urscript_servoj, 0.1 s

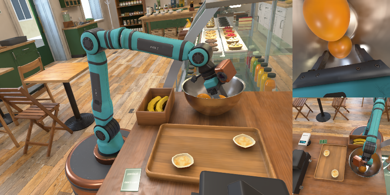R joints 12 4 98 0 53 0, 777 -150 951, 41 -9 -91, 21 98 0, 83. Camera 716 -955 1394, -30 84 -45, 95 27 -14
servoj([0.2068, 0.0745, 1.7104, -0.0013, 0.9195, 0.0001])
rq_move(62)

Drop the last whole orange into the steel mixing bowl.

servoj([0.2066, 0.0765, 1.7145, -0.0014, 0.9146, 0.0001])
rq_move(41)
